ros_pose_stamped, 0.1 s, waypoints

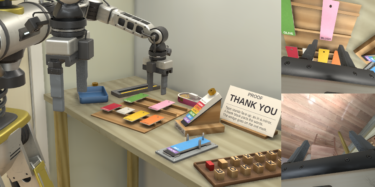R 351 -306 329, 0 0 -100, 0 100 0, 110. L 371 479 97, 0 0 -100, 86 -51 0, 56. Base. Camera 674 -1071 608, -22 92 -32, 97 23 1
right_pose: {position: {x: 0.3513, y: -0.3055, z: 0.3294}, orientation: {x: 0.000, y: 1.000, z: 0.000, w: 0.000}}
right_gripper: {position: 0.1100}
left_pose: {position: {x: 0.3710, y: 0.4787, z: 0.0968}, orientation: {x: 0.868, y: 0.497, z: 0.000, w: 0.002}}
left_gripper: {position: 0.0561}
base: {forward: 0.0000, left: 0.0000, turn_left: 0.000}

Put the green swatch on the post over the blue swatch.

right_pose: {position: {x: 0.3514, y: -0.3053, z: 0.3295}, orientation: {x: 0.000, y: 1.000, z: 0.000, w: 0.000}}
left_pose: {position: {x: 0.3246, y: 0.5386, z: 0.0889}, orientation: {x: 0.879, y: 0.477, z: -0.002, w: -0.002}}
base: {forward: -0.0002, left: 0.0000, turn_left: -0.001}
